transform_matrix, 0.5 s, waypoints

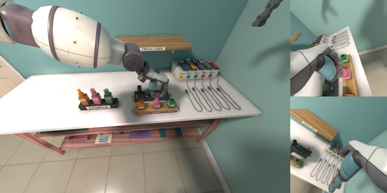R 556 -463 463, 0 0 -100, 100 0 0, 119, tips 21 -14 152, 30 130 154, 6 130 155. L 611 -114 141, -1 -2 -100, -29 96 -2, 16, tips 22 -40 153, 34 -77 155, 9 -77 154. Base. Head -5 45. Camera 228 -7 518, 70 -7 -71, -10 -100 0
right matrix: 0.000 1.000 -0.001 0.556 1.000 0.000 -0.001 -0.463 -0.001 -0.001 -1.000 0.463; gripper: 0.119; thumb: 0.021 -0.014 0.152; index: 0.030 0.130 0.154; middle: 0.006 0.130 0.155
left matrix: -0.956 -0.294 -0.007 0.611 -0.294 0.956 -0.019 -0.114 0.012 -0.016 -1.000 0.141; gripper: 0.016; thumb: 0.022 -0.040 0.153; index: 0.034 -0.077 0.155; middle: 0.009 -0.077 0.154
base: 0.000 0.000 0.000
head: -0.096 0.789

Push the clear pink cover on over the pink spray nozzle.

right matrix: 0.000 1.000 -0.001 0.556 1.000 0.000 0.000 -0.464 0.000 -0.001 -1.000 0.463
left matrix: -0.956 -0.293 -0.005 0.611 -0.293 0.956 -0.018 -0.114 0.011 -0.016 -1.000 0.119; gripper: 0.002; thumb: 0.024 -0.065 0.144; index: 0.032 -0.064 0.151; middle: 0.008 -0.065 0.150
